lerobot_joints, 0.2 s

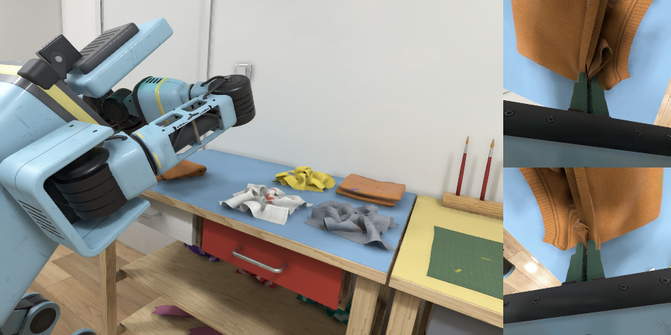R joints 160 18 -91 129 91 -97 34, 434 -58 822, 48 -14 -87, 83 -23 50, 3. L joints 146 35 -80 132 81 -91 -8, 471 83 823, 48 -14 -87, -83 23 -50, 3. Torso joints 159. Base. Camera -184 -722 1058, 85 48 -23, 51 -86 9
{"right_j1.pos": 159.6, "right_j2.pos": 18.2, "right_j3.pos": -90.7, "right_j4.pos": 128.6, "right_j5.pos": 91.3, "right_j6.pos": -97.4, "right_j7.pos": 34.1, "right_grip.pos": 3, "left_j1.pos": 146.0, "left_j2.pos": 34.6, "left_j3.pos": -80.1, "left_j4.pos": 132.4, "left_j5.pos": 81.1, "left_j6.pos": -91.3, "left_j7.pos": -7.6, "left_grip.pos": 3, "t1.pos": 158.5, "forward.pos": 0.0, "left.pos": 0.0, "turn_left.pos": 0.0}

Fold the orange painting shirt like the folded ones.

{"right_j1.pos": 159.7, "right_j2.pos": 18.0, "right_j3.pos": -90.7, "right_j4.pos": 128.7, "right_j5.pos": 91.4, "right_j6.pos": -97.5, "right_j7.pos": 34.3, "right_grip.pos": 17, "left_j1.pos": 146.0, "left_j2.pos": 34.7, "left_j3.pos": -80.1, "left_j4.pos": 132.6, "left_j5.pos": 81.1, "left_j6.pos": -91.4, "left_j7.pos": -7.5, "left_grip.pos": 17, "t1.pos": 158.5, "forward.pos": -0.1, "left.pos": 0.0, "turn_left.pos": 0.0}
